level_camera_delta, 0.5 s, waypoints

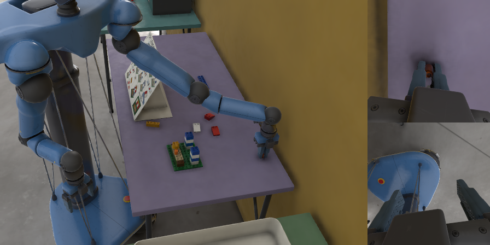R -360 1220 939, 0 100 0, -62 0 -79, 94. L 402 1191 1197, 0 100 0, -97 0 -24, 14. Base. Camera 1969, 3 65 76, 100 -4 0

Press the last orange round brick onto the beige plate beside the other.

R500488500 L500488501500500500486 B500500500
